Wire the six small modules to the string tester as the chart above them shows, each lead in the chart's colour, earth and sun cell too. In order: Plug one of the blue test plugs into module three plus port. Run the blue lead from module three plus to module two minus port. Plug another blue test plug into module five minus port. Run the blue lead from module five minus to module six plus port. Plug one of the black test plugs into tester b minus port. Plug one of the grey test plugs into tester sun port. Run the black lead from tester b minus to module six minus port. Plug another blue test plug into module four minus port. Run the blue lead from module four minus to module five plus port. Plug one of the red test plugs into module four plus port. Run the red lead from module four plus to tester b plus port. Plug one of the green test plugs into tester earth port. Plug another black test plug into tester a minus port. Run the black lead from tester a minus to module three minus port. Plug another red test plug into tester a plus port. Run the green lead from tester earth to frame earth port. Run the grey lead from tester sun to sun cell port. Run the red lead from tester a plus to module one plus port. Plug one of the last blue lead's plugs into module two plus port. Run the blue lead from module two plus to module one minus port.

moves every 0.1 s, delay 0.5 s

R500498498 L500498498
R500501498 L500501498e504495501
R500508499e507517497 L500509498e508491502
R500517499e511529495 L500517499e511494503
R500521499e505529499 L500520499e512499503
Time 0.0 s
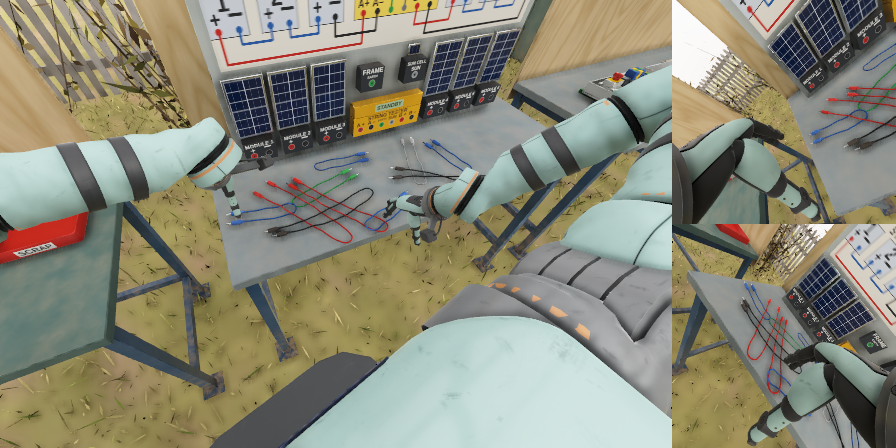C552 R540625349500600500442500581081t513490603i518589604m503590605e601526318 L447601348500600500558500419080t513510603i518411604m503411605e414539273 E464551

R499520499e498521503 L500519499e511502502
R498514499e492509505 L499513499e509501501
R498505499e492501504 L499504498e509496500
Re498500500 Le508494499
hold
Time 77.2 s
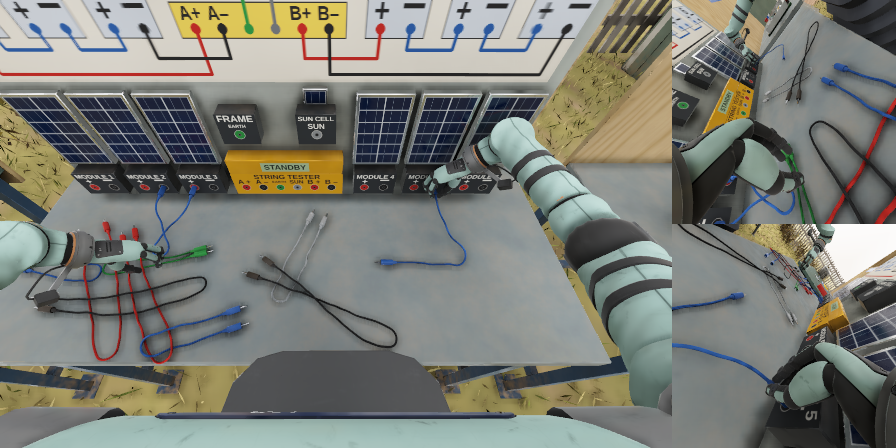C555 R568637372500599512400500500006t519532604i518549606m503551607e596583299 L400635319495599513410501457026t513480605i518442605m503442605e371576235 E500554

R494479468499479501500t496493500
R488483465499474501500t497496500
R483488465499472501500t498498500m501500500
R478493466499471501500
R474497467499471501500
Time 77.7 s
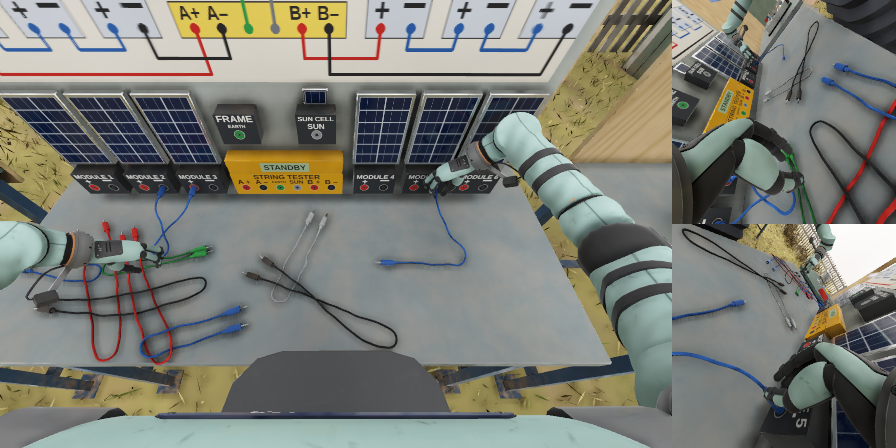C555 R567631369500599513400500494018t517526604i518555606m503557606e600583296 L400635318495599513410501457026t513480605i518442605m503442605e371576235 E500554

R472501469499471501500
R471505471499471501500
R471509473499471500500
R473514476498472500500
R475519480498472500500
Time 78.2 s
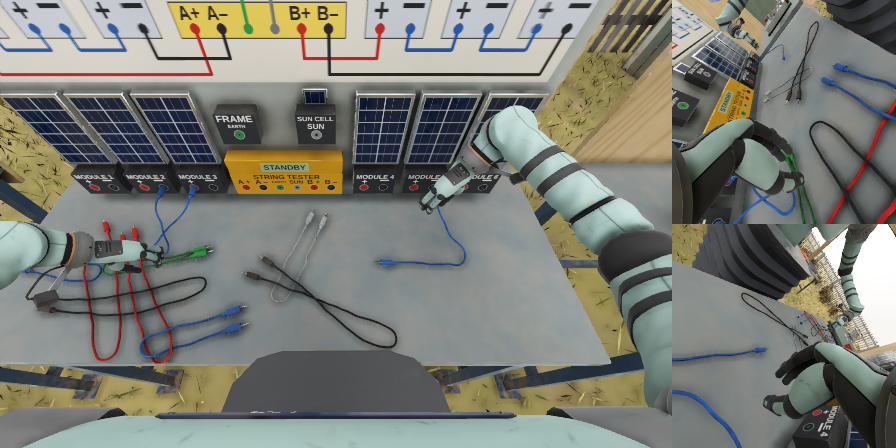C555 R558625351493599511415500447026t513520605i518559606m504559606e605582293 L400635319494599513410501457026t513480605i518442605m503442605e371576235 E500554

R479524484499472500500
R484528488500472500500
R490527492500476501500
R496521496500483500500
R499512498500490500500
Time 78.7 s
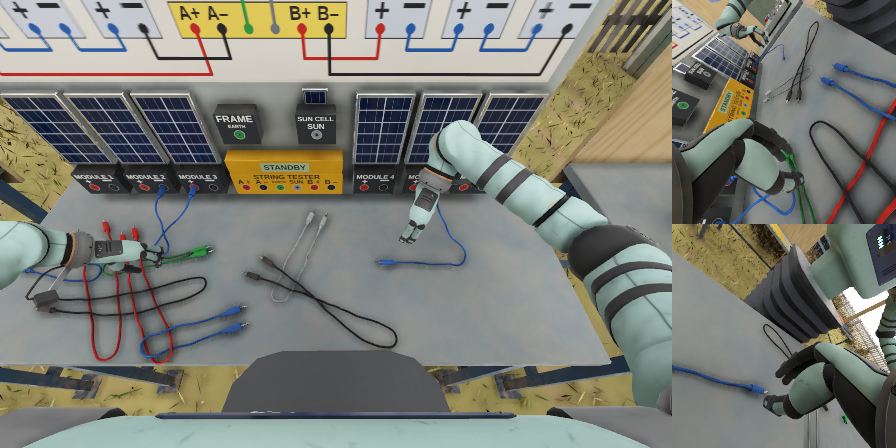C555 R542631336488599503455498411026t513520605i518559606m504559606e598585297 L400635319494599513410501457026t513480605i518442605m503442605e371576235 E500554

R501504499
hold
hold
hold
R500504499
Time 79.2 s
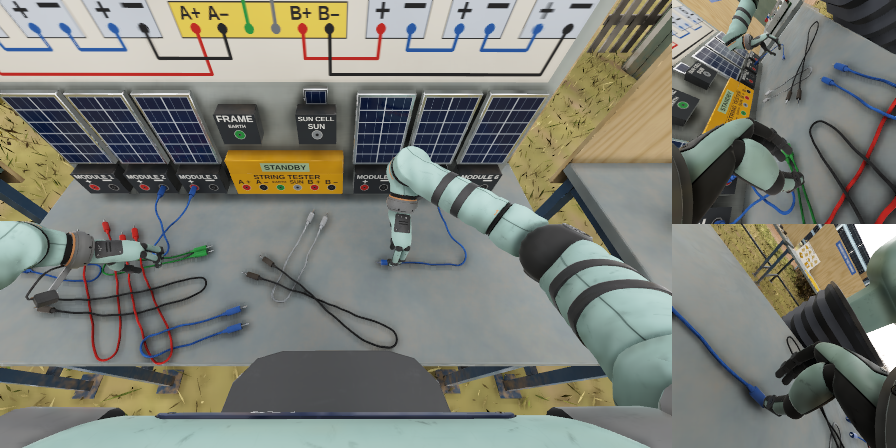C555 R536644331488599497495497400026t513520605i518559606m504559606e584590300 L400635319495599513410501457026t513480605i518442605m503442605e372576235 E500554

R500510498
R501513498
R502514499500501500500
R501512499
R501509499500500500500
R501505499
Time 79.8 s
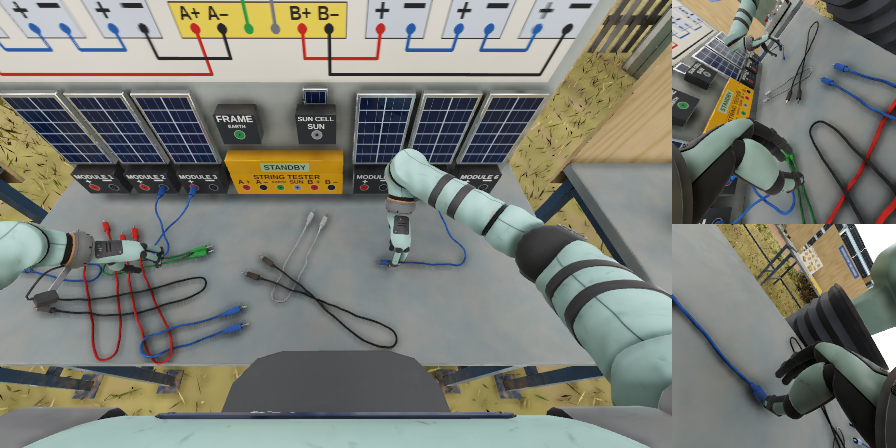C555 R536646331488599497498497400026t513520605i518559606m504559606e582591300 L400635319495599513410501457026t513480605i518442605m503442605e372576235 E500554

R501503499
hold
hold
Rt499503500i500495500m500496500
Rt500505500i500493500m500494500
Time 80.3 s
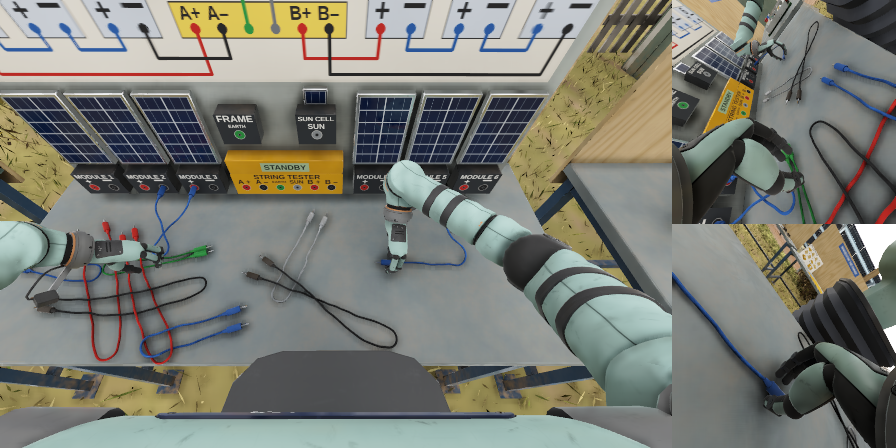C555 R536653331488599497497496400026t513520605i518559606m504559606e579594299 L400635319495599513410501457026t513480605i518442605m503442605e372576235 E500554

Ri500493500m500494500
Rt500505500i500493500m500494500
Rt500505500i500493500m500494500
Rt500505500i500493500m500494500
Rt500501500i499492499m500494499
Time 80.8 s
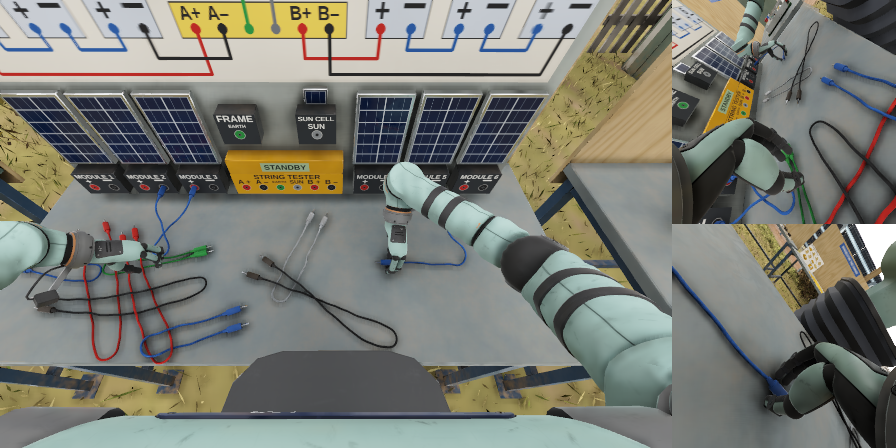C555 R536654332488599497498497400024t513521605i518557606m504557606e578594299 L400635319495599513410501457026t513480605i518442605m503442605e372576235 E500554

Rt501508497i499493497m500498498
Rt501516495i499490495m500496497
Rt502522492i499488494m500495497
hold
Ri499487495
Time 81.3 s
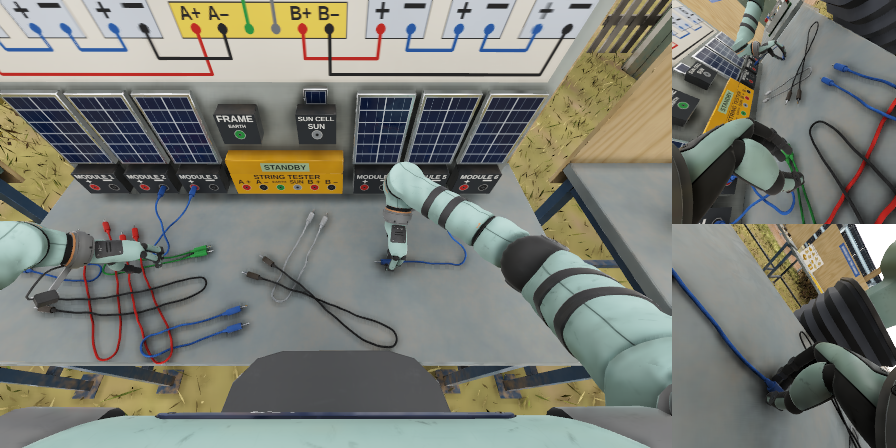C555 R536654332488599497498496400011t513525605i518548607m504549606e578594299 L400635319495599513410501457026t513480605i518442605m503442605e372576235 E500554

R500499498t503520493
R501495498m500494497
R501489499500501500500
R502478499502505500500
R504469499504511500500
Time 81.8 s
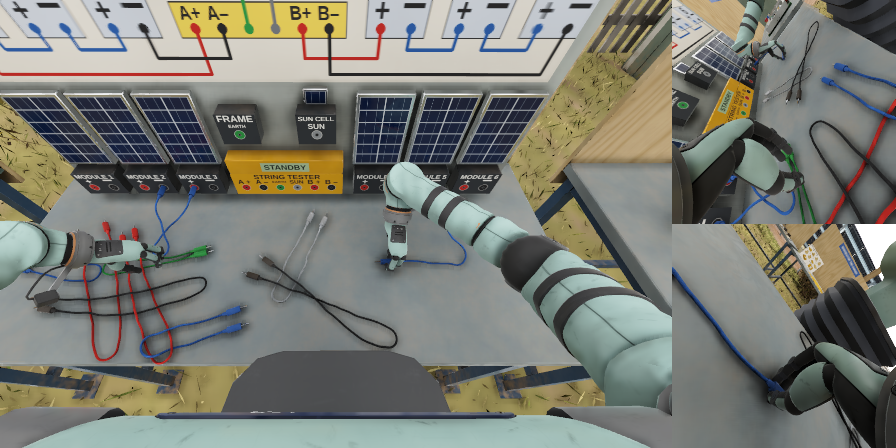C555 R536654331488599497498496400009t512527604i518547606m504548605e578594299 L400635319495599513410501457026t513480605i518442605m503442605e372576235 E500554

R511467501505518500500
R518469503506523499500e532494489
R525474506506524498500
R531479510506525498500
R535484512506525497500
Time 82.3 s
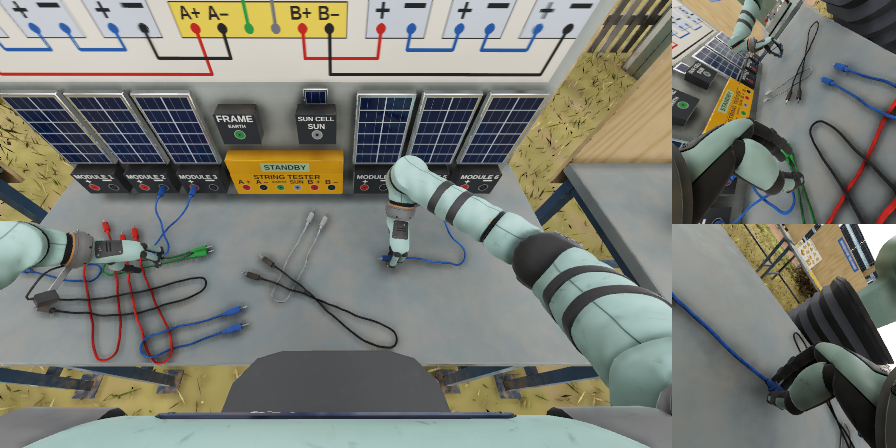C555 R536648331488599500492499400009t512527604i519547606m504548605e582593299 L400635318495599513410501457026t513480605i518442605m503442605e372576235 E500554

R538489514506524496500
R540493516505524496500
R540495517505523496500
R539498519505523495500
R538501521504523494500
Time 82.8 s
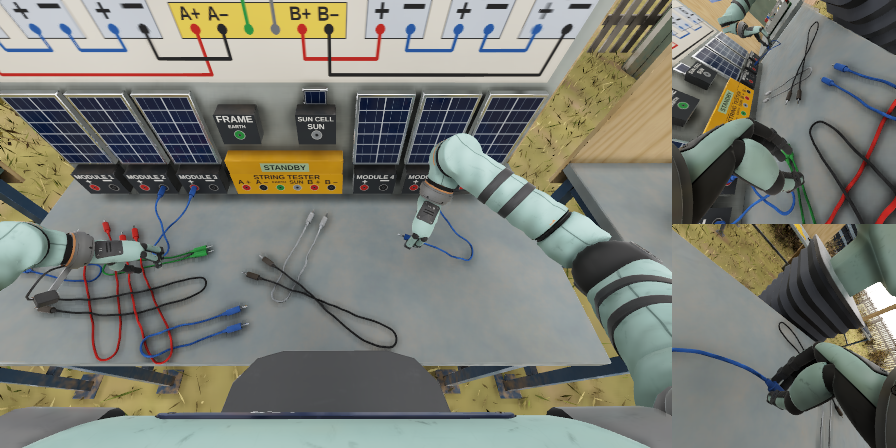C555 R548634336495599516450511414009t512527604i519547606m504548605e600588293 L400635319495599513410501457026t513480605i518442605m503442605e371576235 E500554

R536504522503523493500
R533506524503524493500
R527507526503525493500e493502506
R521508527503524492500
R513508525502521493500
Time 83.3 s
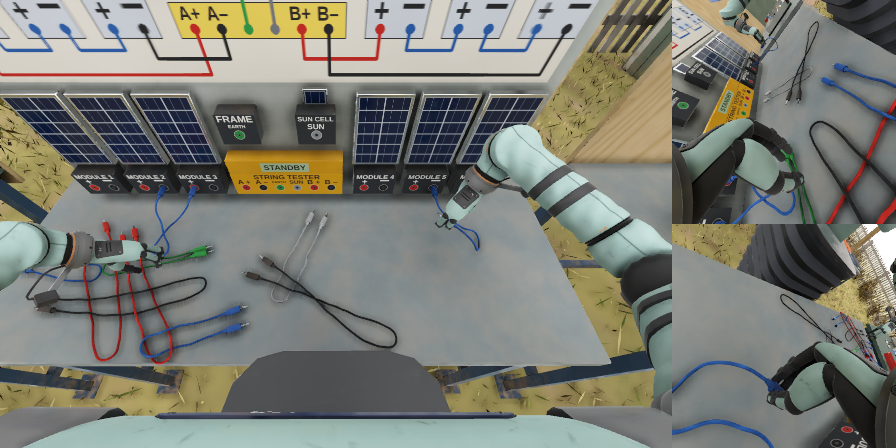C555 R568631345511597523421523443009t512527604i519547606m504548605e611585286 L400635319495599513410501457026t513480605i518442605m503442605e371577235 E500554

R506507522501517494500
R501503516501510496500
R499500510
R499499504
hold
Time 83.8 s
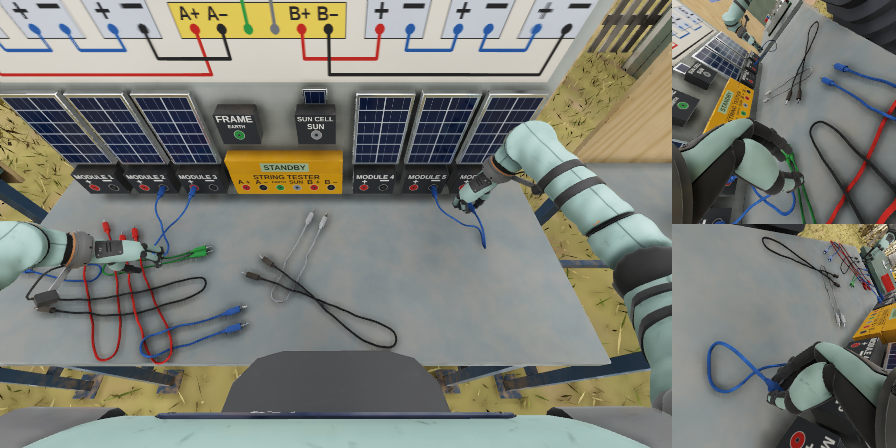C555 R587636361535592516408537488009t512527604i519547606m504548605e609584288 L400635319494599513410501457026t513480605i518442605m503442605e371576235 E500554

Ri498486494m500494498
hold
hold
hold
hold
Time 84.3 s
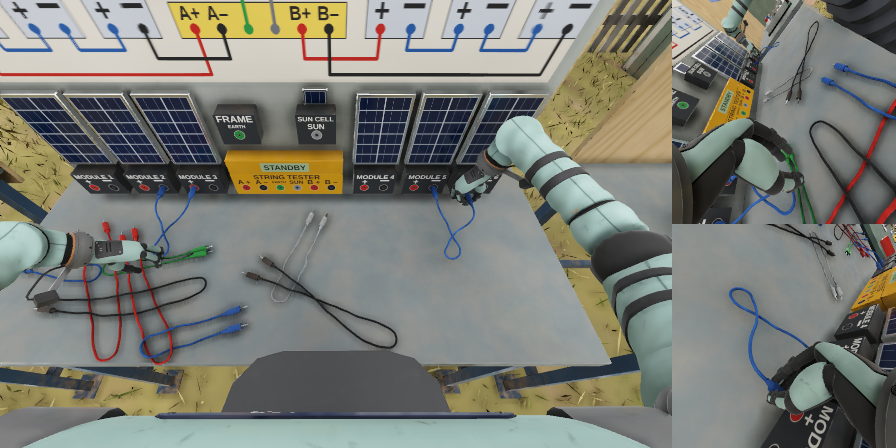C555 R588637367541591512409541500009t512527604i519547606m504548605e603583294 L400635318495599513410501457026t513480605i518442605m503442605e371576235 E500554

hold
hold
R500500501502500500500
R500501502503501500500
R499500503
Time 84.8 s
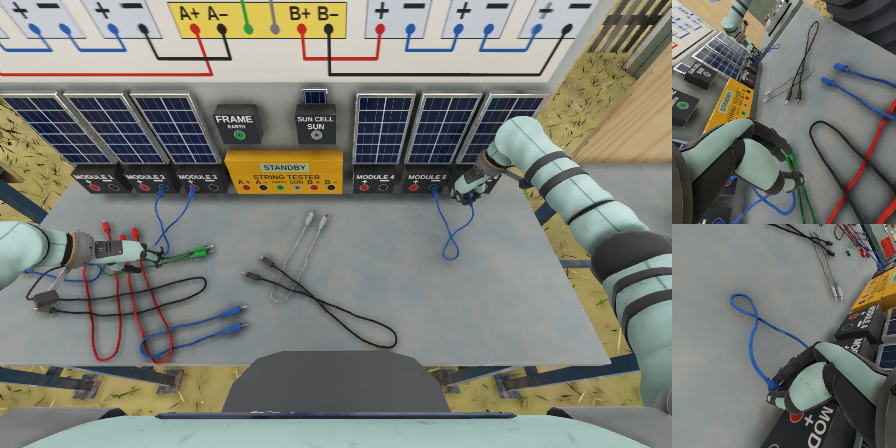C555 R587637367541591512409541500009t512527604i518547606m503548605e603583294 L400635319495599513410501457026t513480605i518442605m503442605e371576235 E500554

R500499504
R500498504
R500498503
R501499502
R501499502
R500498502
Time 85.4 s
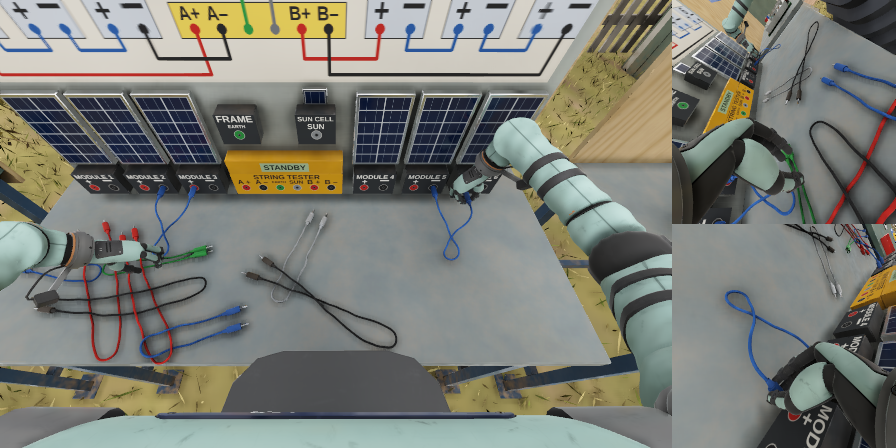C555 R587638369541590514409541502009t512527604i518547606m503548605e603584294 L400635319494599513410501457026t513480605i518442605m503442605e371576235 E500554

R500498503
R501499504
R501499505
R501499500
hold
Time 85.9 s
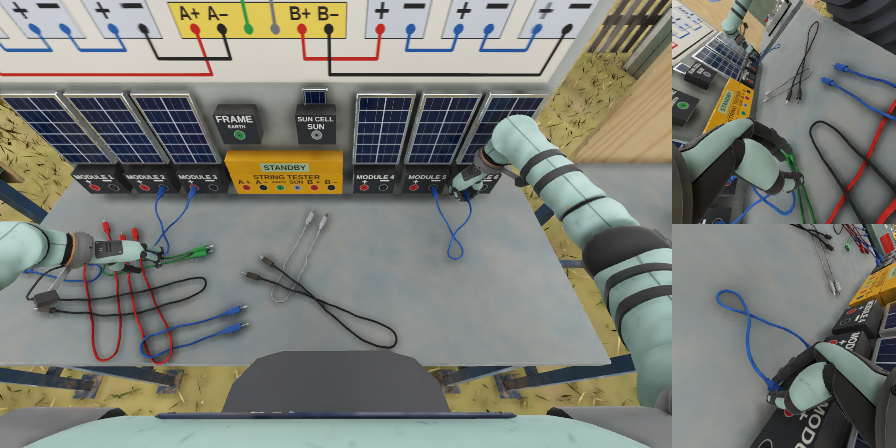C555 R587638371541590514409541502009t513527604i518547606m503548605e601583296 L400635319495599513410501457026t513480605i518442605m503442605e371576235 E500554

hold
hold
hold
hold
hold
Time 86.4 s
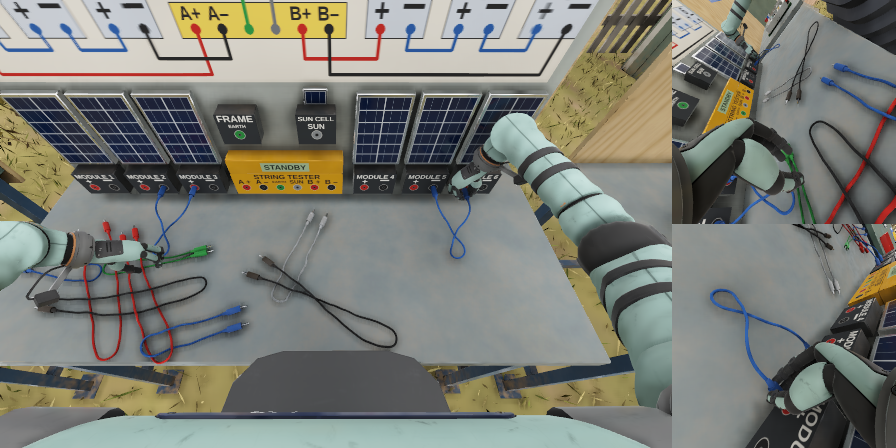C555 R587638372541590514409541502009t513527604i518547606m503548605e600582297 L400635319495599513410501457026t513480605i518442605m503442605e372577235 E500554

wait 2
Rt501511497i500492497m500497499
R501498500t500501500i500499500m500499500
R501498501t500499500i500501500m500501500
Rt500499500i499502500m500502500
R501499497499499501500t500498499m500502499
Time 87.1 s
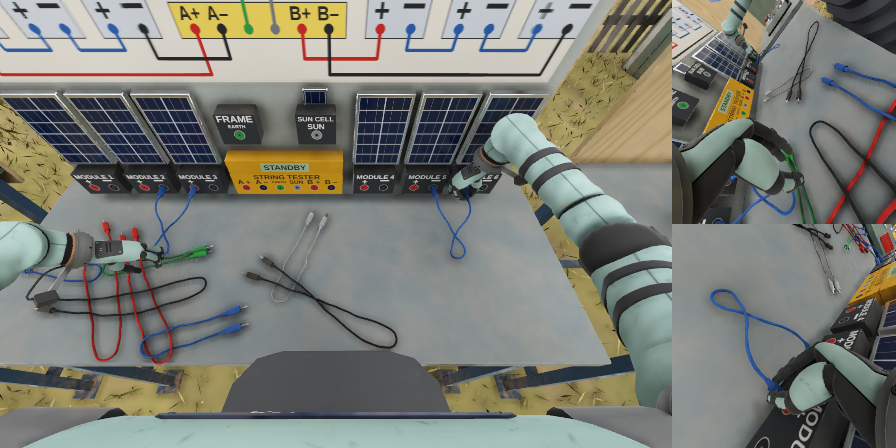C555 R587638372541590514409541502009t513527604i517547606m503548606e600583296 L400635319495599513410501457026t513480605i518442605m503442605e371576235 E500554

R502499494497499501500t500498500i500502500m500503500
R503499494t500496500i500507499m500505500
Rt500498500i500506499
Rt500501500i500504500
Ri500501500
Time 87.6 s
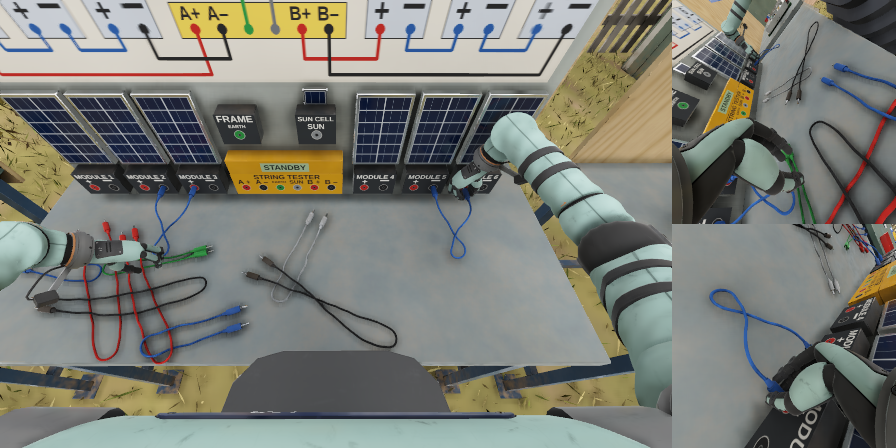C555 R587638372541590514409541502013t513525605i517550606m503550606e600582297 L400635319495599513410501457026t513480605i518442605m503442605e371576235 E500554

Rt500504500i500497500m500496500
Rt500506500i500493500m500494500
R500498499m500494500
Rt500505500i500493500m500499500
Rt500500499i500493499m501501499
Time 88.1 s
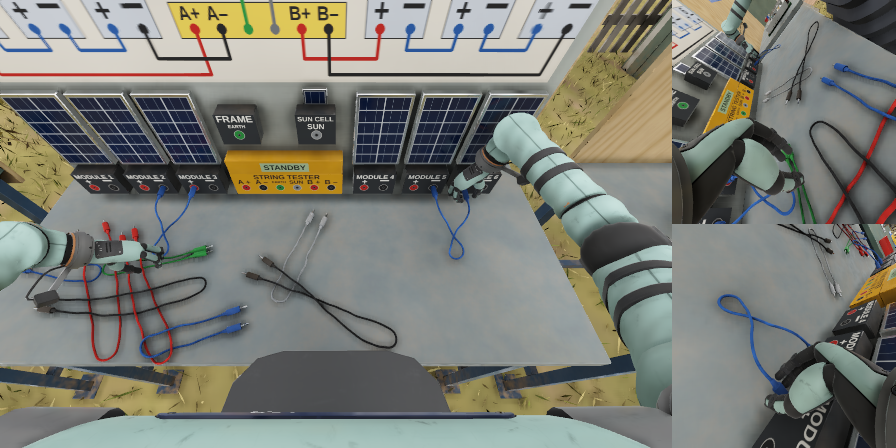C555 R588638370540591512408540500021t513522605i517556606m503555606e600582296 L400635319495599513410501457026t513480605i518442605m503442605e371576235 E500554

Rt501507498i500494498m501495498
Rt502522491i499486493m501490496
Rt503525490i499486493m500490496
R501498500t503526488i499485493m500490496
R501498502t504529486i499482491m500489495
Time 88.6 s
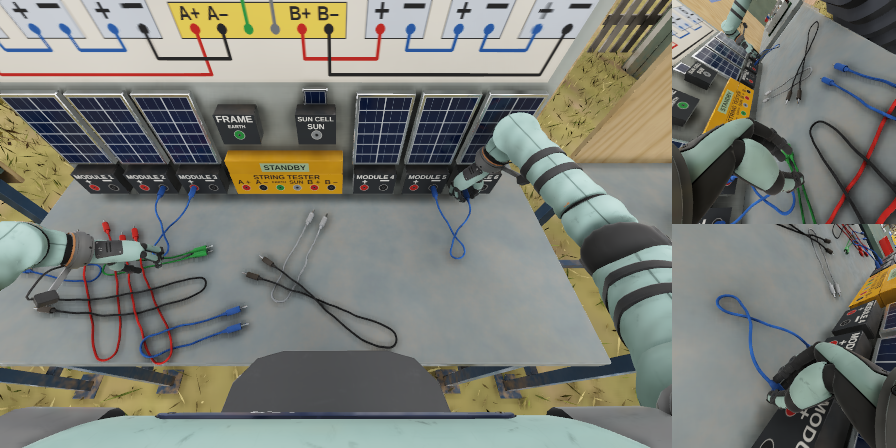C555 R588638370540591512408540500011t513527605i517549606m503552606e600582296 L400635319495599513410501457026t513480605i518442605m503442605e371576235 E500554

R501498504t505530484i500481490m501488494
R502498507t505533482i500478488m501486493
R503498508t505535479i498477487m501485492
R503497508i498476487
R504497510501500500500
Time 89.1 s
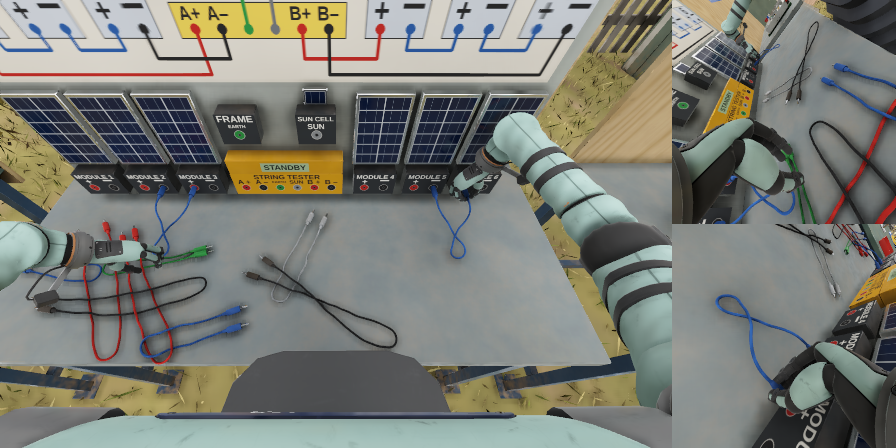C555 R588638370540591512408540500007t512529604i516547605m503550606e600582297 L400635319495599513410501457026t513480605i518442605m503442605e371576235 E500554

R504498512m498485493
R504498513
R504498511
R504497510
R503498510
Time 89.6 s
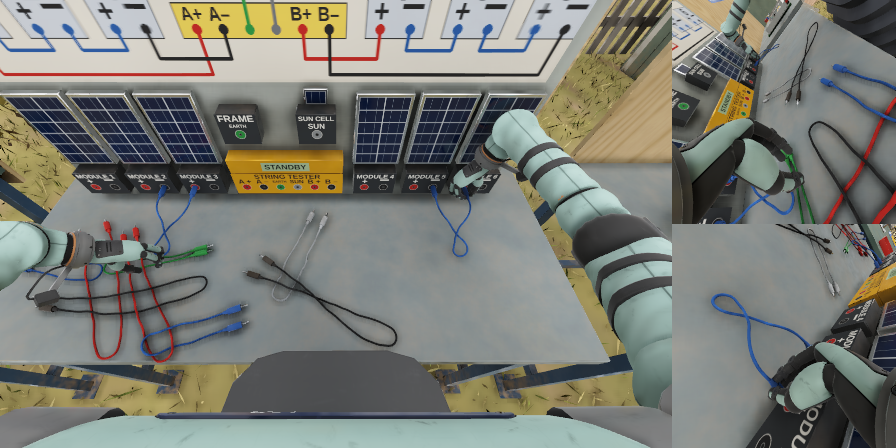C555 R588637373540591512408540499006t514531604i518547605m506551605e598581300 L400635319495599513410501457026t513480605i518442605m503442605e372577237 E500554

R501499509
R499500504
R498501499
R499501499
hold
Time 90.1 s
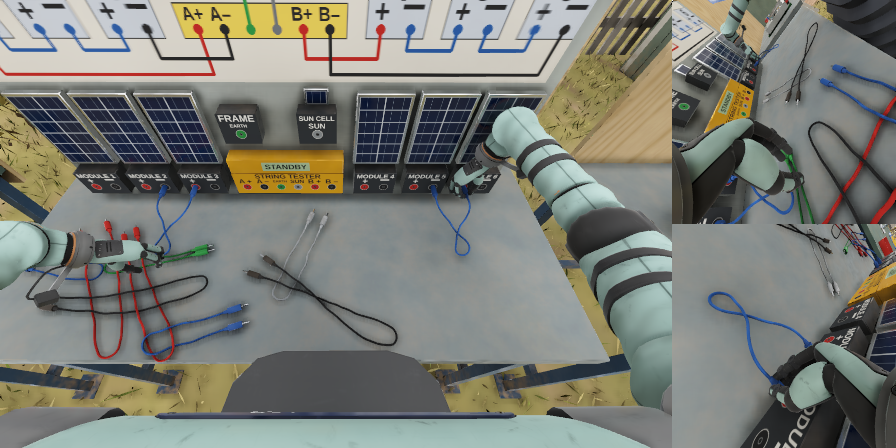C555 R589637375540591512408540499006t515533603i519550606m507553607e596580303 L400635319495599513410501457026t513480605i518442605m503442605e372577237 E500554

hold
hold
hold
R500499500t503526487i498480491m498487494 L510495501501495500500
R499498500t501509497i499493498m499496499 L520492503501491500500
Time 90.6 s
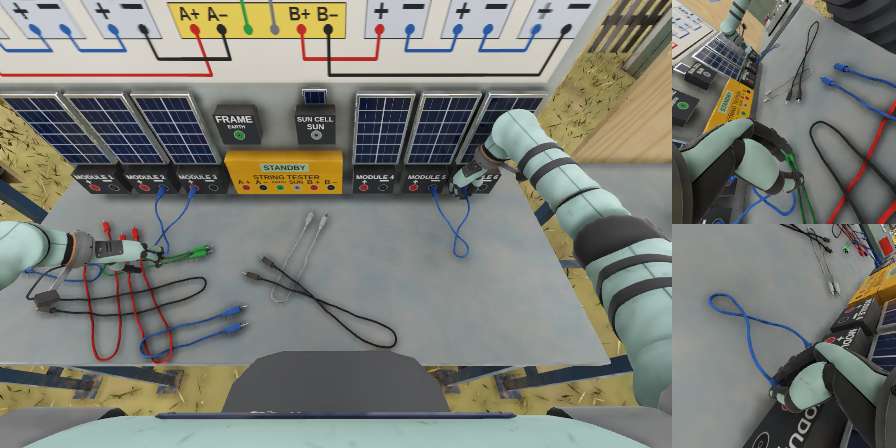C555 R588637373540591512409540499006t514532603i518549606m506552606e598581299 L400635319494599513410501457026t513480605i518442605m503442605e371577235 E500554

R499497500t500499500i500501500m501500500 L532490505501490500500
R499496500i499502500m501501500 L542490507502490500500
R498493498t500499499i500502499m501502499 L546491508502491500500e505512514
R496488493t500499499i500502499m501502499 L546493508501492500500e509521517
R498483480500503502500t500495500i500506500m500505500 L546494508501492499500
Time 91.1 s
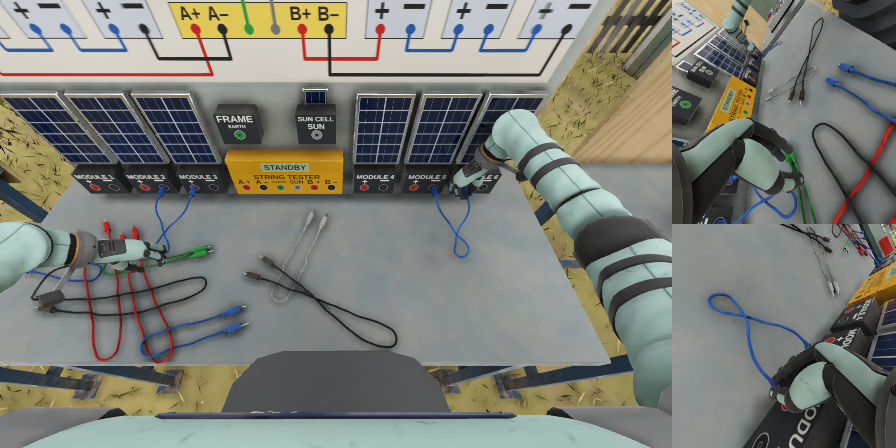C555 R588637373540591512409540500006t514532603i518549606m505551606e598581299 L401635319494599513411501454026t513480605i518442605m503442605e371576235 E500554

R501479467500506505500t499492501i500508500m499506500 L547496507502493499500
R507483457501507508500t499492501m498504499 L548499507502493500500
R513490452501508509500m498502499 L547502507501492500500e529537524
R517497451501509509500t500497501 L546507508501491500500e535539521
R518502452501509509500m499500500 L543513508502491500500e538537517
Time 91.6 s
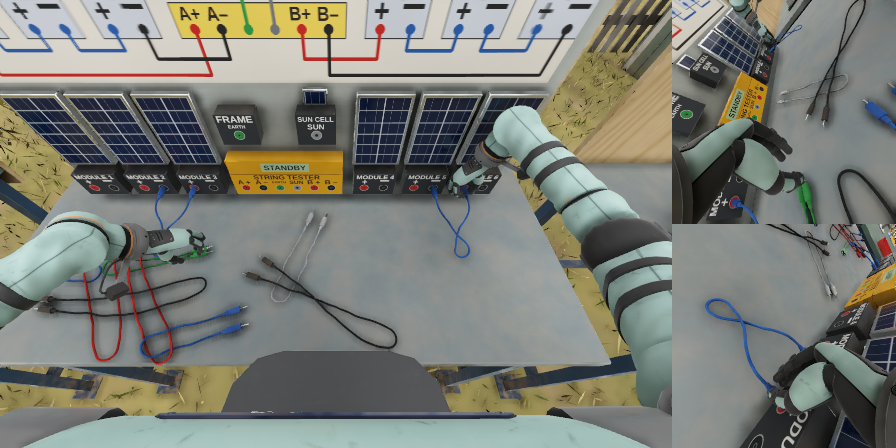C555 R586634370540591512408540500012t514529603i518552605m506554606e600581297 L425631324491599514422501438026t513480605i518442605m503442605e373580240 E500554

R519505453501509509500 L535521506502491500500
R521508454501510509500 L525527504501492500500
R522510455502511510500 L514523501501494500500
R521511457503511511500 L505515499501496500500
R515509468504511510500e500508454 L500508498
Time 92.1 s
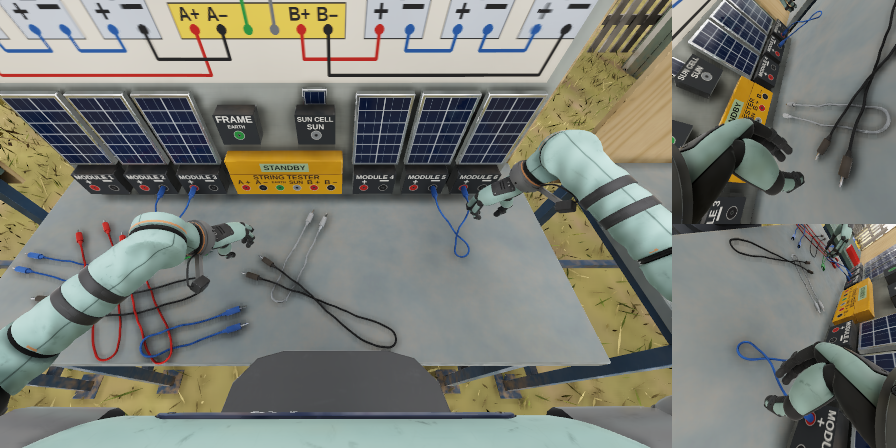C555 R591629347528595510405526515026t513520604i518559605m504559605e620583275 L451633329488598515433503426026t513480605i518442605m503442605e386599253 E500554

R510506481504510509500 L498502499
R505502491502506505500
hold
hold
hold
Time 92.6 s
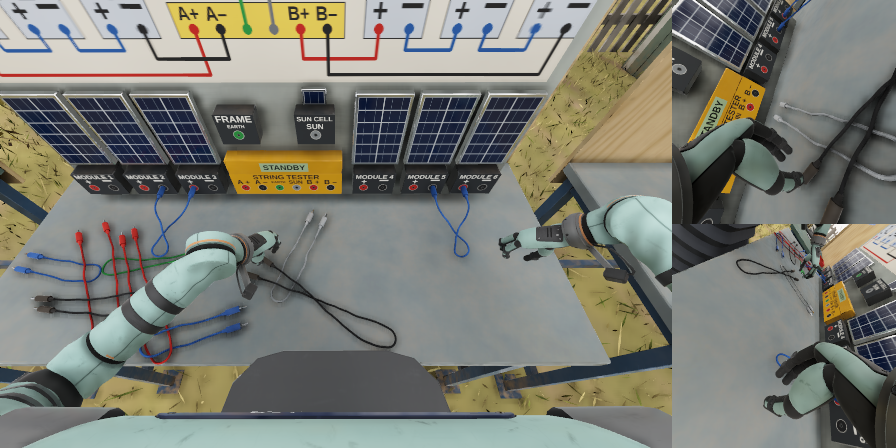C555 R602634323511599511407507535027t513520605i518559605m504559605e629582244 L461645331486598515442504419026t513480605i518442605m503442605e401611255 E500554

hold
hold
R498498499
L498498499
hold
